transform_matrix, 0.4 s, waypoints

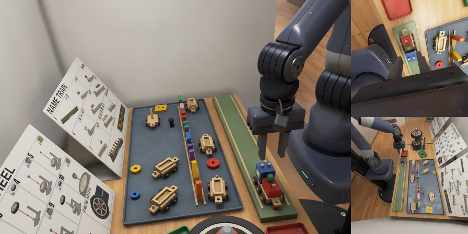R 301 146 156, 1 0 -100, 100 2 1, 36. Base. Camera 518 661 601, -1 -85 -52, -99 7 -10
matrix: -0.021 1.000 0.011 0.301 1.000 0.021 0.003 0.146 0.003 0.011 -1.000 0.156; gripper: 0.036
base: 0.000 0.000 0.000

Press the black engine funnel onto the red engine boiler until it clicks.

matrix: -0.030 1.000 0.003 0.341 1.000 0.030 -0.001 0.075 -0.001 0.003 -1.000 0.187
